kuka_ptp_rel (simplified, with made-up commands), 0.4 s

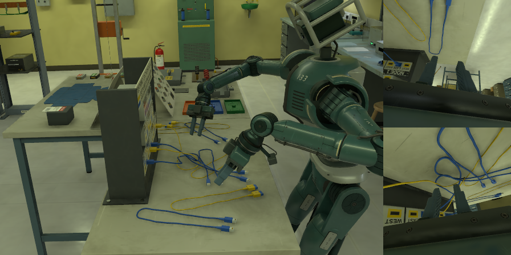R joints 77 63 -89 102 103 -48 -37, 493 -209 962, 24 56 -80, -92 40 0, 26. L joints 128 97 -122 127 -101 63 -161, 421 370 1059, 56 -14 -82, 26 97 1, 37. Torso joints 441. Base. Camera 481 1386 1615, 2 -93 -37, -100 0 -3

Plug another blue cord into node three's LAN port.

R: PTP_REL {A1 -10.29, A2 1.01, A3 10.61, A4 -17.52, A5 17.82, A6 -26.41, A7 -49.18}
L: PTP_REL {A1 -0.07, A2 -0.02, A3 -0.08, A4 -0.03, A5 -0.07, A6 -0.12, A7 0.00}
